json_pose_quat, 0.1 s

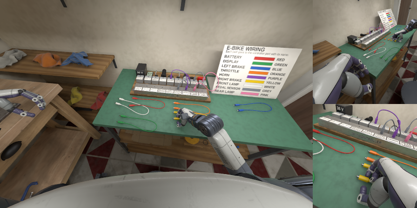R 417 -139 -3, 6 44 -90, 99 -14 0, 13, tips 17 28 106, 17 66 108, 7 44 74, -10 40 66, -21 39 59. L 390 479 183, -25 -49 -84, -75 64 -15, 24, tips 15 -28 124, 21 -66 125, 4 -66 125, -12 -67 122, -27 -69 109. Base. Camera 125 -4 538, 61 -3 -79, -5 -100 0
{"right": {"position": [0.417, -0.139, -0.003], "rotation": [0.148, -0.734, -0.640, -0.170], "gripper": 0.013, "thumb": [0.017, 0.028, 0.106], "index": [0.017, 0.066, 0.108], "middle": [0.007, 0.044, 0.074], "ring": [-0.010, 0.040, 0.066], "little": [-0.021, 0.039, 0.059]}, "left": {"position": [0.390, 0.479, 0.183], "rotation": [0.220, 0.381, -0.879, 0.182], "gripper": 0.024, "thumb": [0.015, -0.028, 0.124], "index": [0.021, -0.066, 0.125], "middle": [0.004, -0.066, 0.125], "ring": [-0.012, -0.067, 0.122], "little": [-0.027, -0.069, 0.109]}, "base": [0.000, 0.000, 0.000]}

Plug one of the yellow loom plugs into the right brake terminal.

{"right": {"position": [0.417, -0.139, -0.004], "thumb": [0.017, 0.027, 0.107]}, "left": {"gripper": 0.023}}
